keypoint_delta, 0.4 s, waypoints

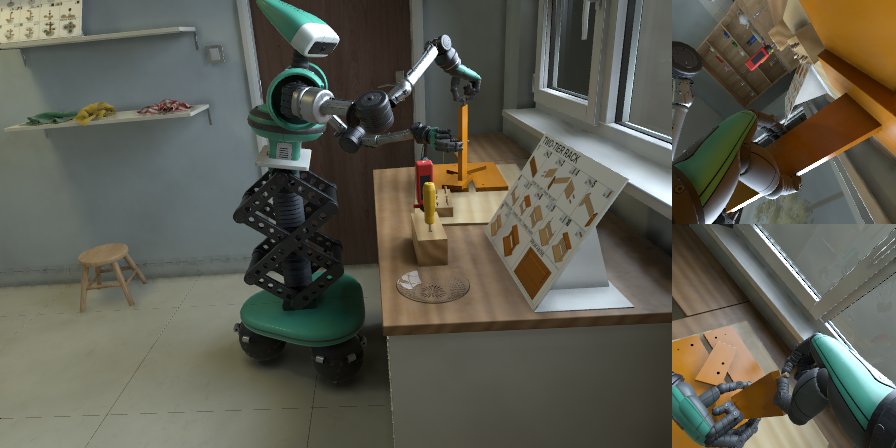R 409 256 1687, 3 100 4, 94 -4 33, 0, tips 18 36 106, 19 55 107, 7 44 68, -10 41 61, -21 41 55. L 394 391 1676, 87 0 -50, 50 1 87, 54, tips 15 -11 124, 23 -80 125, 6 -80 125, -10 -43 56, -22 -42 51. Base. Camera 1291, -3 36 93, 100 9 0

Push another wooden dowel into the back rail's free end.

R501512499496499499504499502t502515492i503487492m500500496r499501496l500501497 L500504500493501487508501513t506469494i499516498m500515496r500501500l501500500 B500500500
